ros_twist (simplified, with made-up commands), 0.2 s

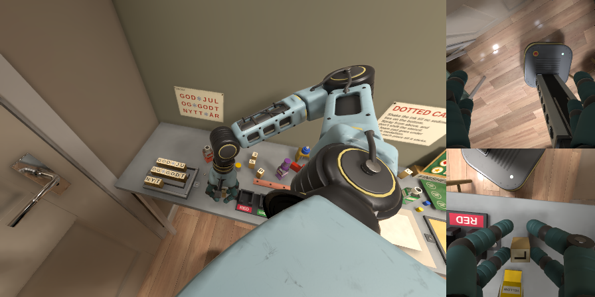R 283 -231 52, -10 14 -98, 81 58 0, 13, tips 19 -15 131, 19 14 130, -19 18 131, -19 -19 131. L 282 258 297, 0 0 -100, 0 -100 0, 112, tips 19 66 131, 19 -66 131, -19 -66 131, -19 66 131. Base. Head -46 50. Camera 106 -55 592, 45 -46 -77, -71 -70 0

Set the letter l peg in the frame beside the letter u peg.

right_twist: {linear: {x: 0.147, y: -0.001, z: 0.108}, angular: {x: -0.05, y: -0.05, z: 1.52}}
right_gripper: {position: 0.016}
right_thumb: {thumb_x: 0.000, thumb_y: 0.000, thumb_z: 0.000}
right_index: {index_x: 0.000, index_y: 0.000, index_z: 0.000}
right_middle: {middle_x: 0.000, middle_y: 0.000, middle_z: 0.000}
right_ring: {ring_x: 0.000, ring_y: 0.006, ring_z: 0.001}
left_twist: {linear: {x: 0.000, y: 0.000, z: 0.000}, angular: {x: 0.00, y: 0.00, z: 0.00}}
left_gripper: {position: 0.112}
left_thumb: {thumb_x: 0.000, thumb_y: 0.000, thumb_z: 0.000}
left_index: {index_x: 0.000, index_y: 0.000, index_z: 0.000}
left_middle: {middle_x: 0.000, middle_y: 0.000, middle_z: 0.000}
left_ring: {ring_x: 0.000, ring_y: 0.000, ring_z: 0.000}
cmd_vel: {linear: {x: 0.000, y: 0.000}, angular: {z: 0.00}}
head: {pan: 0.00, tilt: 0.00}
